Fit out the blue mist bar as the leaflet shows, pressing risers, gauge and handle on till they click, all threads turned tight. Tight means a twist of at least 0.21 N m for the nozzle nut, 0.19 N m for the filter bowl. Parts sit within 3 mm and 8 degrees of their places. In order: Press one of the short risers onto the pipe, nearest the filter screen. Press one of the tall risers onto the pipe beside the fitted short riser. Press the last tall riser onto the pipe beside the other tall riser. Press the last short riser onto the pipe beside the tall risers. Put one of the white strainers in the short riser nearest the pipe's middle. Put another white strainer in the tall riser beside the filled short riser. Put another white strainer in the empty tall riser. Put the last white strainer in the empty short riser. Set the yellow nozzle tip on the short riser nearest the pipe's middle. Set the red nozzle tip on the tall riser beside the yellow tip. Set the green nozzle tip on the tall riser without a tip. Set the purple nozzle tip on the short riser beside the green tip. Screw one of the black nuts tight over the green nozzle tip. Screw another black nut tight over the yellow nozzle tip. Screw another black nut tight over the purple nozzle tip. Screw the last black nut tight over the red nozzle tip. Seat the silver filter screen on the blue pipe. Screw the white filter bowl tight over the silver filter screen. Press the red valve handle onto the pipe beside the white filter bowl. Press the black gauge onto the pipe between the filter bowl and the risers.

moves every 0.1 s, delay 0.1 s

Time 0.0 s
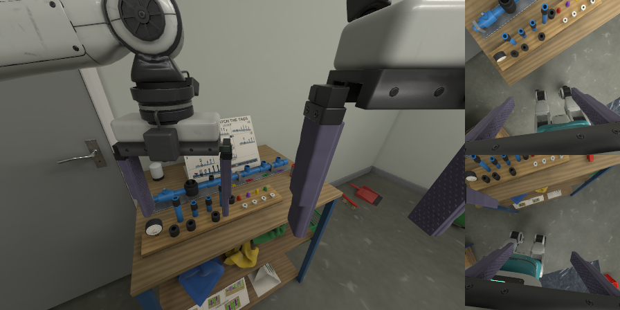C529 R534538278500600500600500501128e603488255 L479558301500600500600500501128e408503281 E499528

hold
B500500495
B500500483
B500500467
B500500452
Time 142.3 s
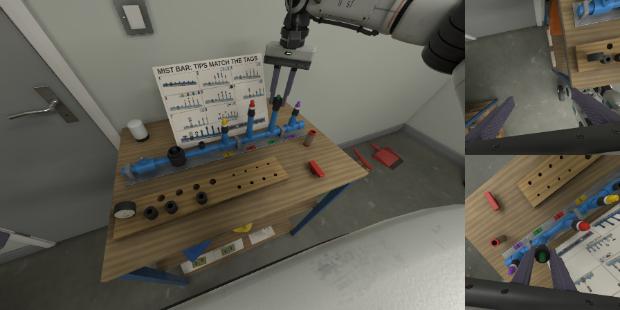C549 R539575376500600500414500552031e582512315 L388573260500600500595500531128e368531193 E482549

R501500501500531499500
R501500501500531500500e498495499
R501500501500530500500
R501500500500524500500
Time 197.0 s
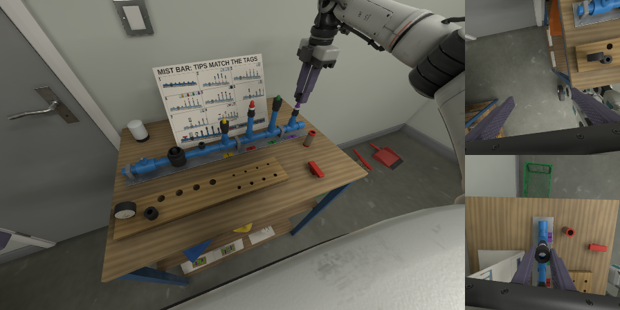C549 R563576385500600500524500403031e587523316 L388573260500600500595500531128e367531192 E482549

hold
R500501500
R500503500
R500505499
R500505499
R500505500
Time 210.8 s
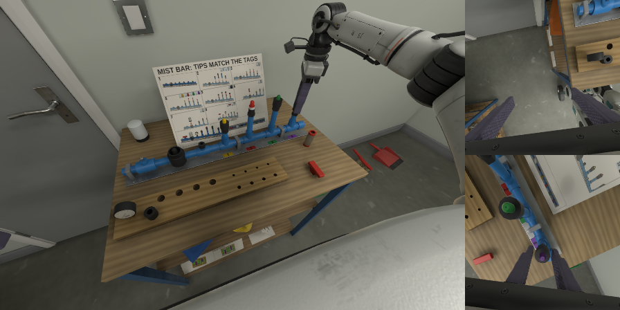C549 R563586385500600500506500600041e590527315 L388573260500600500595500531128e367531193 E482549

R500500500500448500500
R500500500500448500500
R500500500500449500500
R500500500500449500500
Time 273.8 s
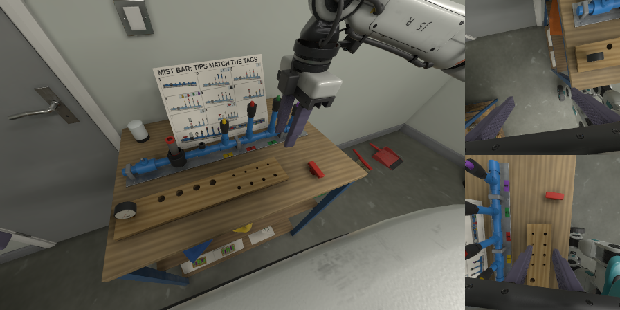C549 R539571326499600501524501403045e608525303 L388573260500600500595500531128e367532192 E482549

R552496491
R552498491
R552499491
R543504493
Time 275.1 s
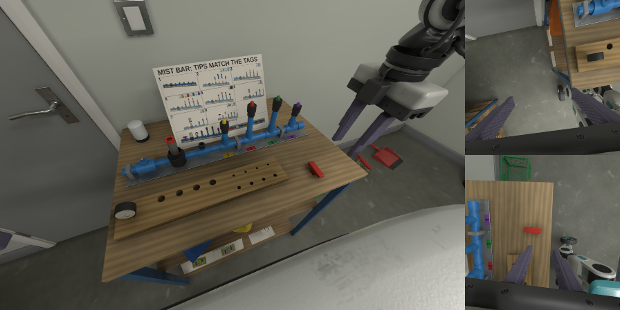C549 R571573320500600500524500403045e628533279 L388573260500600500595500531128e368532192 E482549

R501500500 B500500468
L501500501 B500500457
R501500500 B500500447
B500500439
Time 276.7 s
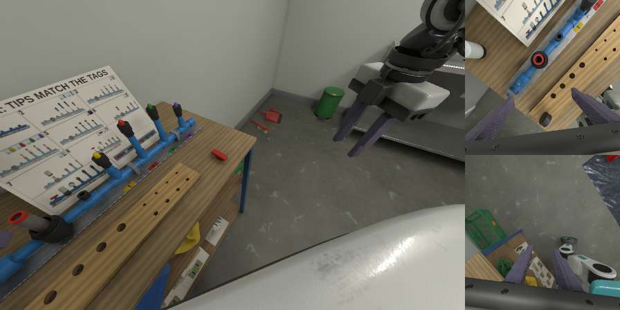C549 R571573320500600501523501403045e628533279 L388573260500600500595500531128e367531193 E482549

R499500501500499500500 L499500499
hold
hold
hold
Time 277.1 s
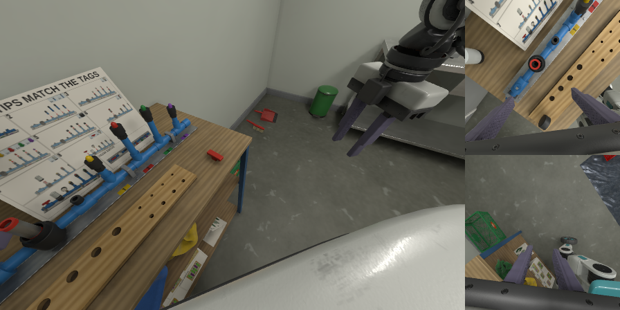C549 R571573320500600501524501403045e628533279 L388573260500600500595500531128e368531193 E482549

hold
E511500
E536500
E569500
E601500
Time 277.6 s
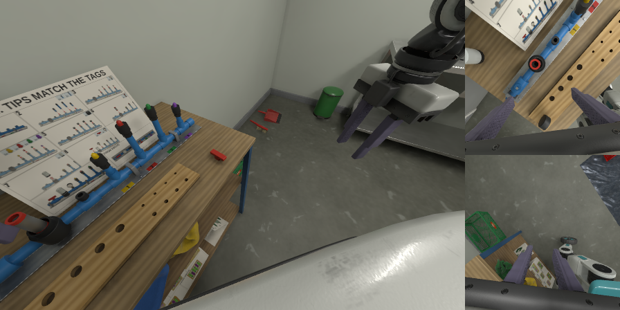C549 R582573310500600501511501401045e633533262 L393573274500600500598500519128e364531210 E489549

E622500
E629501
E620501
E598500
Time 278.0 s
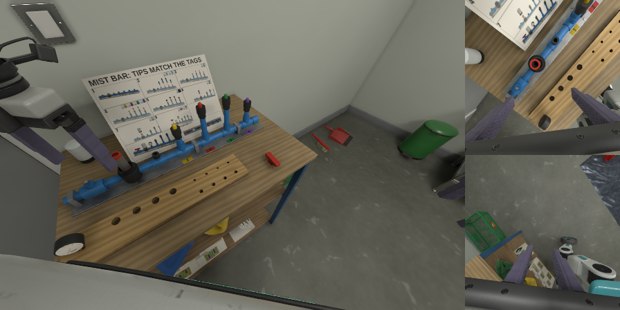C549 R609573263500600501464501407045e632533197 L425573318500600500596500472128e369531275 E517549

E564500
hold
hold
hold
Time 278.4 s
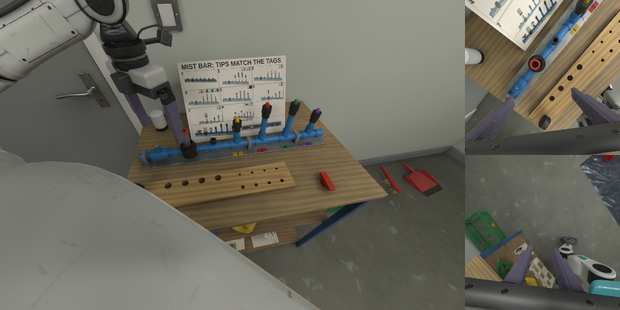C549 R614573231500600500440501420045e617533161 L452573336500600500584500446128e387531309 E533549

hold
hold
hold
L497495506500498500460
L493491513500495500460
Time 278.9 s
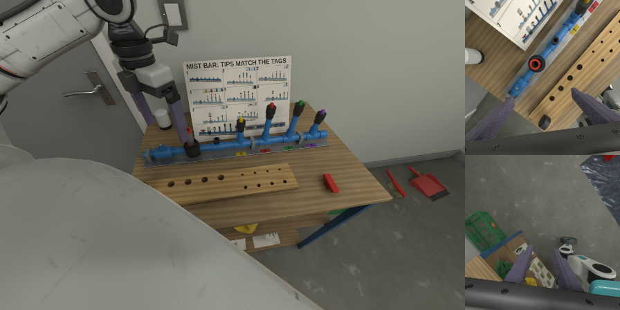C549 R614573231500600500439501421045e617533160 L452572338500600500585500448128e387531310 E533549

L487495524500492500460
L482503534500490500460
L479509540500488500500
L478511542501487500500
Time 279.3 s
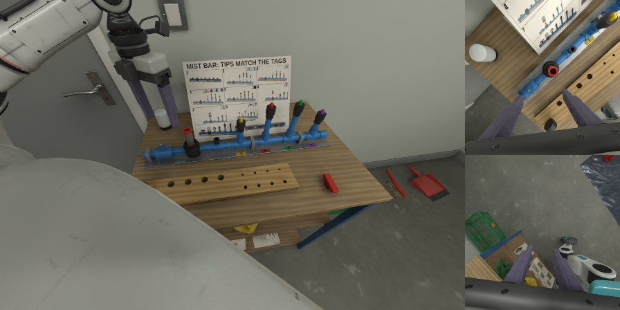C549 R614572231500600500439501421045e617533160 L444573353501600499593499462080e387532310 E533549

L478512542501487501500
L477513542501487501500
L478514543501487500500
L478515543501486500500
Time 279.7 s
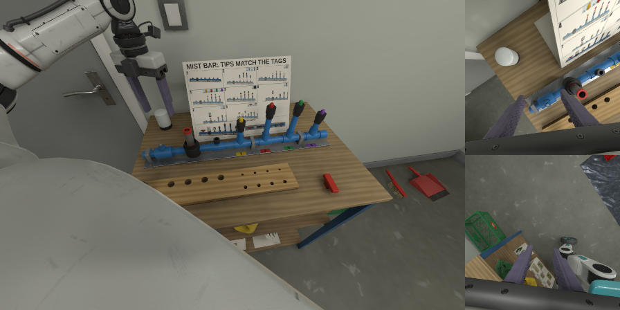C549 R614573231500600501439501421045e617533160 L435578369501600499598499479080e390531313 E533549

L478516542501486501500
L478517542501487501500e515495513
L479519542501487501500e518495514
L480519539502487501500e520496516
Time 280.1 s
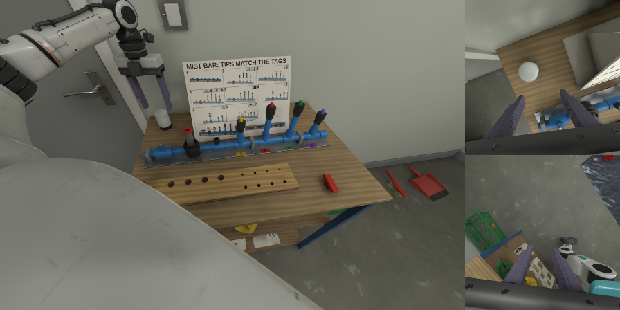C549 R614573231500600501439501421045e617533160 L424587390500600499600500503080e397530320 E533549

L485520529502490501500
L491518519502493500500
L496511510
hold
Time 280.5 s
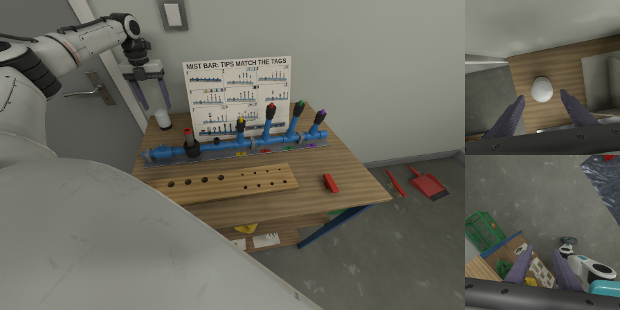C549 R614573230500600500439501421045e617533160 L420593397500600500599500512080e403530324 E533549

hold
L500500500
L500502500
L500508501
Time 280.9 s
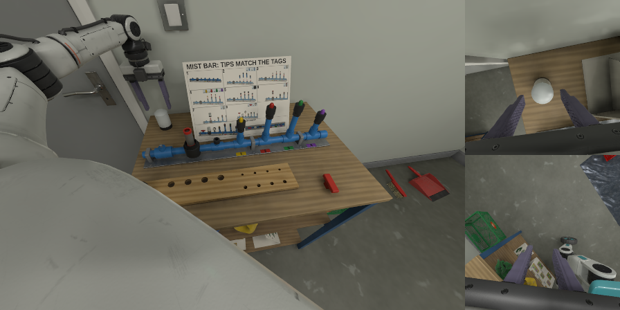C549 R614573231500600500439501421045e617533160 L421594397500600500599500511080e403530324 E533549

L500515501
L501520501500499500500
L500521500
L500520500
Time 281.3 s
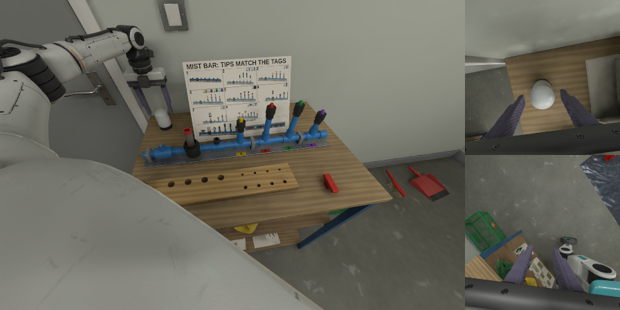C549 R614573231500600500439501421045e617533160 L421603397500600500599500512080e403533324 E533549

L500516500
L500509500
hold
hold
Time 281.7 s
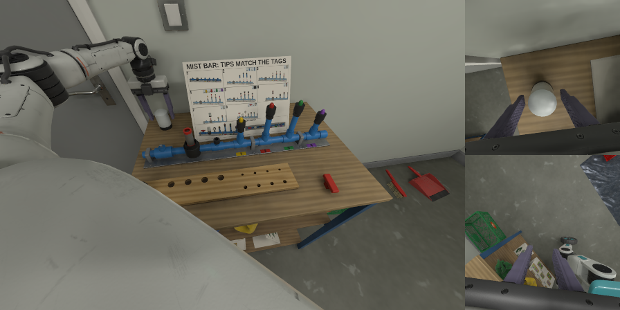C549 R614573231500600500439501421045e617533160 L421606397500600500599500512080e403534324 E533549

L500500500500500500460
L500500500500500500460
L500500500500500500460
hold
L500500500500500500460
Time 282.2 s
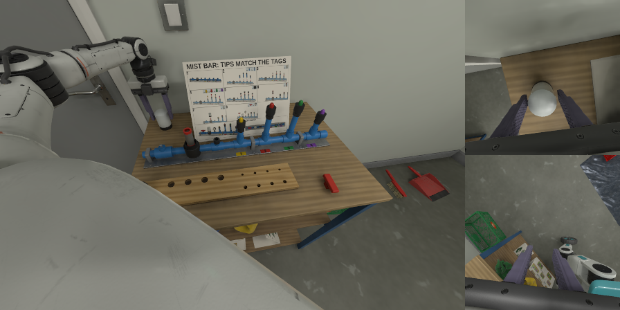C549 R614573231500600500439501421045e617533160 L421606397500600500599500512054e403534324 E533549

L500500500500500500490
L500498500500500500490
L500487500500500500490
L501476497
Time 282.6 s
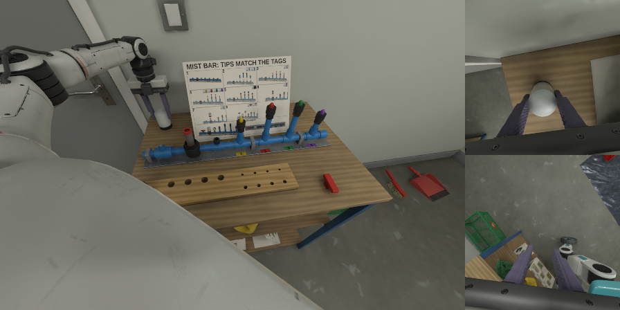C549 R614573230500600500439501421045e617533160 L421604397500600500599500512054e403533324 E533549

L505471487
L510470477
L515470468
L519471463
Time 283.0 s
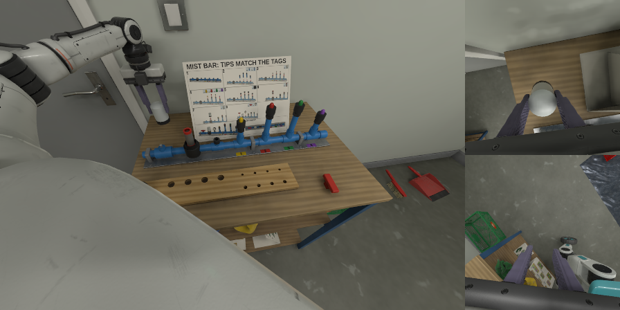C549 R614573231500600500439501421045e617533160 L426589386500600502599500512054e396532318 E533549

L523472461
L526473461
L529475463
L532476465
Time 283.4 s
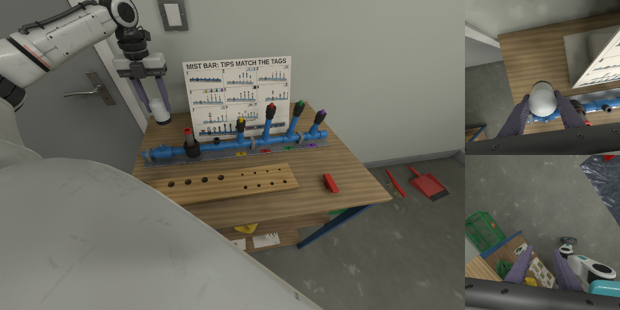C549 R614573231500600500439501421045e617533160 L438577369500600501599500512054e391531314 E533549

L536477466e505490503
L539479468
L541484471
L540492475
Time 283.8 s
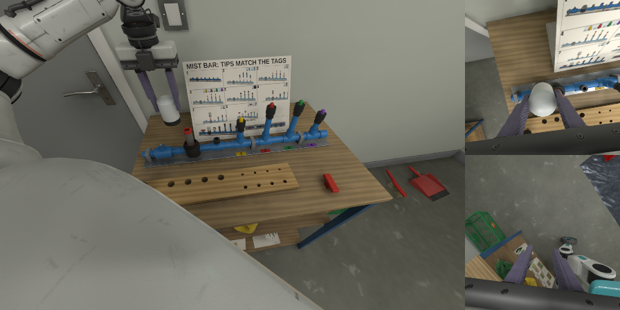C549 R614572231500600500439501421045e617533161 L455569356499600501599500512054e394527317 E533549

L529504483
L517513491
L507511497
hold
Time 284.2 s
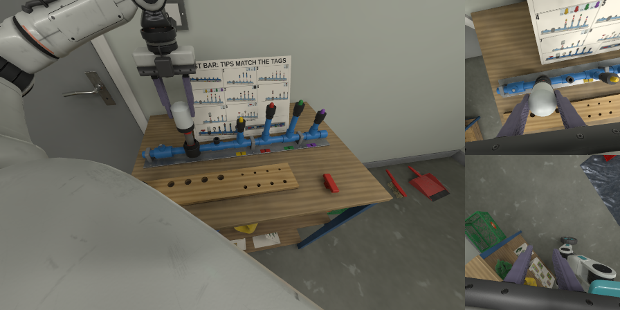C549 R614572231500600500439501421045e617533160 L461573352500600500599500512054e397526319 E533549

hold
hold
L500509500
L501518500
L501522500
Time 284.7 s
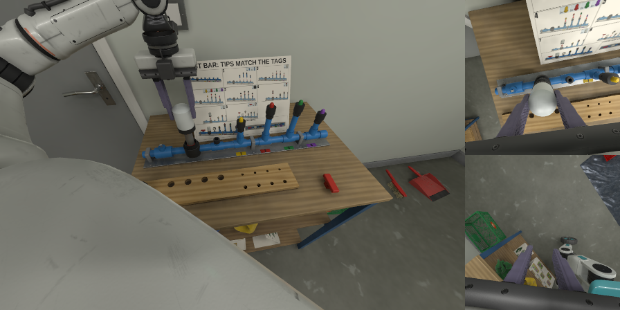C549 R614572231500600500439501421045e617533160 L461577352500600500599500512054e397527319 E533549

L500522500
L500521500
L500519500
L500511500
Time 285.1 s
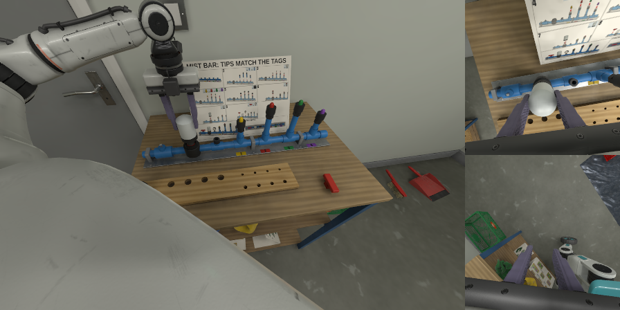C549 R614572231500600500439501421045e617533160 L461586352500600500599500512054e395530318 E533549

hold
hold
L500500500
L500501500
L500503500
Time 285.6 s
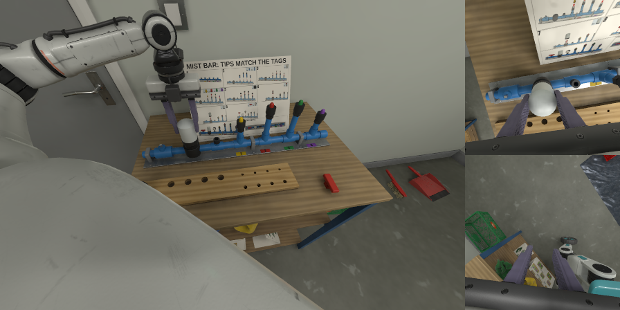C549 R614572231500600500439501421045e617533160 L461587352500600500599500512054e395530318 E533549

L500504500
L500505500
L500505500
L500506500
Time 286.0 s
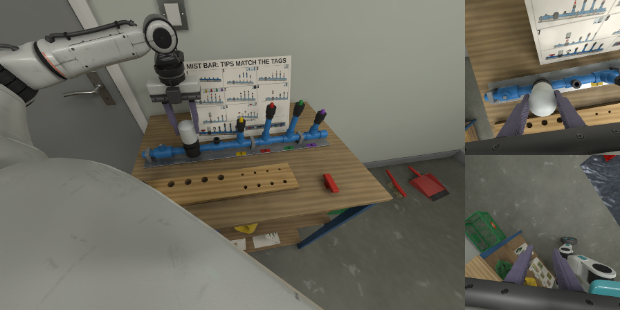C549 R614572231500600500439501421045e617533161 L461589352500600500599500512054e395531318 E533549

L500500500
hold
hold
hold
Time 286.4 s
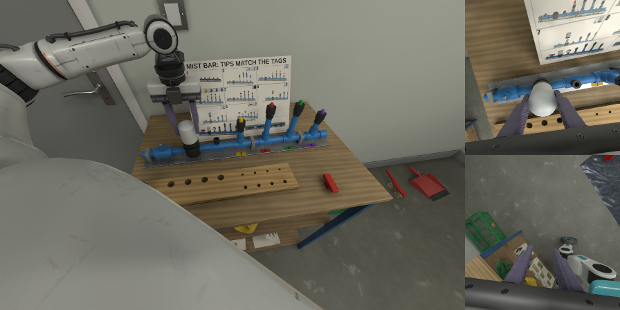C549 R614572230500600500439501421045e617533160 L461589352500600500599500512054e395531318 E533549

hold
hold
L500501501
hold
L499501501
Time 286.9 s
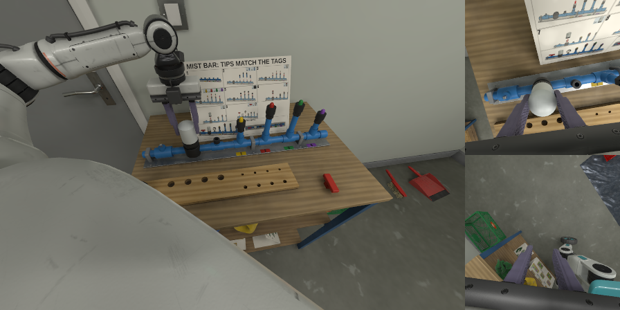C549 R614572231500600501439501421045e617533161 L461589353500600500599500512054e395531318 E533549

L498501501
L498501500
L499500499
L500500498
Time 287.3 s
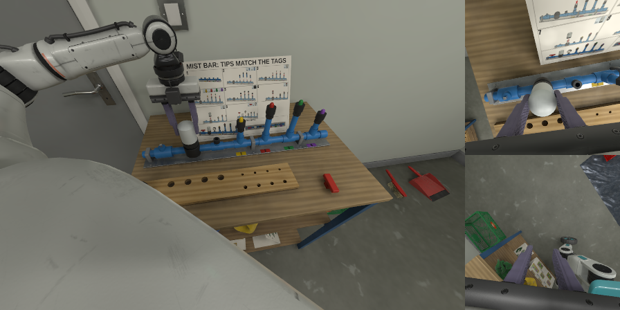C549 R614572231500600500439501421045e617533160 L461589352500600500599500512054e395531317 E533549

hold
L501500498
L502500499
hold
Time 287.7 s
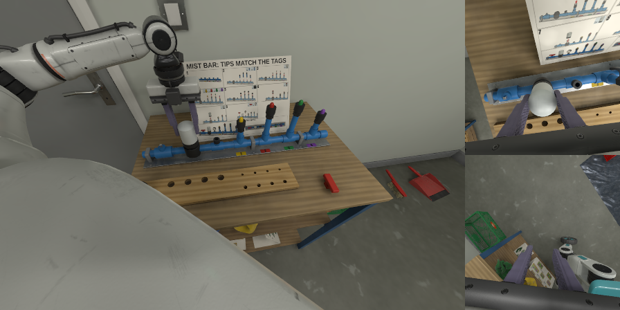C549 R614572231500600500439501421045e617533160 L461589352500600501599500512054e395531318 E533549

L502500500
L501500501
L500500501
hold
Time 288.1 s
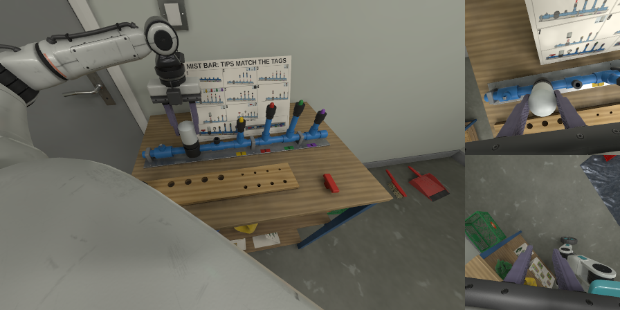C549 R614572231500600500439501421045e617533161 L461589352499600500599500512054e395531318 E533549

L500499500
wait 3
L500501500
L500503500
L500505500
L500500500
hold
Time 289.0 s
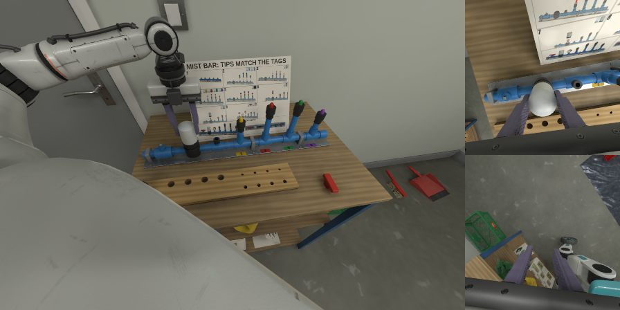C549 R614573231500600501439501421045e617533161 L461589353499600500599500512054e395531318 E533549

hold
hold
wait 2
L500500500499511499500
L500500500499524499500
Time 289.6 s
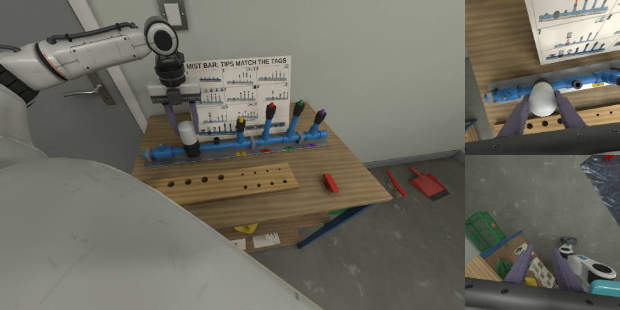C549 R614572231500600500439501421045e617533161 L461589352500600500600500505054e395531318 E533549

L500500500500537499500
L500500500500547499500
L500500500500550499500
L500500500500551500500
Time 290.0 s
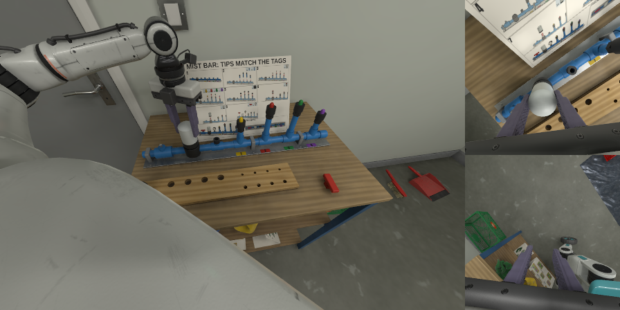C549 R614572231500600500439501421045e617533160 L461589352500600501587500451054e395532318 E533549

L500500500500552500500e501498500
L500500500500551500500
L500500500500551500500
L500500500500551500500
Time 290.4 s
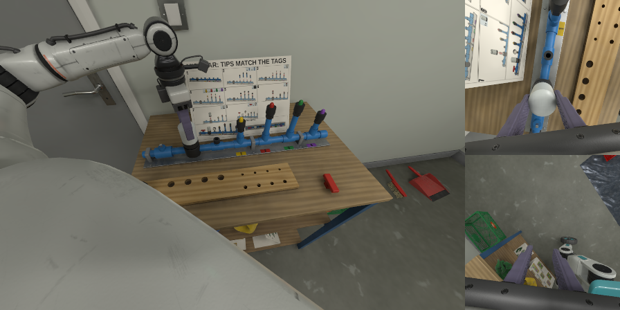C549 R614572231500600500439501421045e617533160 L461589352500600501526501404054e395532318 E533549

L500500500500551500500
L500500500500552500500
L500500500500552501500e499497499
L500500500500551501500
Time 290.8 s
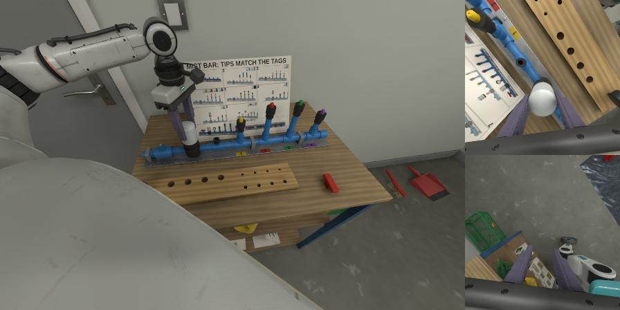C549 R614572231500600500439501421045e617533160 L461590352501600500441501419054e395532318 E533549

L500500500500551501500
L500500500500552501500
L500500500500552501500
L500500500501551501500
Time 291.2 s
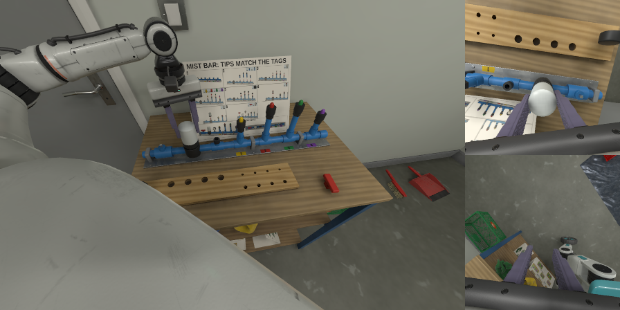C549 R614572231500600500439501421045e617533160 L461590352501600500403500476054e395532318 E533549

L500500500501551501500
L500500500501552501500e501497500
L500500500501552501500
L500501500500548500512
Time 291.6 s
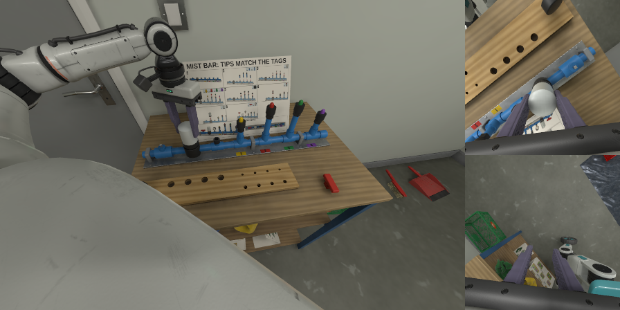C549 R614572230500600500439501421045e617533160 L461590352500600500415500552054e395532318 E533549

L500500500500530500500
L500500500501510500500
hold
L500500500500498500500
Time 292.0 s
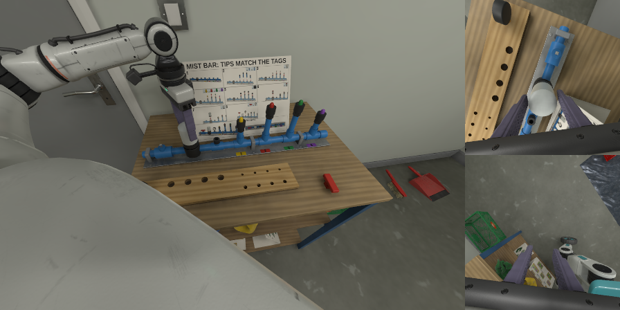C549 R614572231500600500439501421045e617533160 L461590352500600500439500580066e395532318 E533549

L500500500500489500500
L500500500500477500500
L500500500500464500500
L500500500500453500500
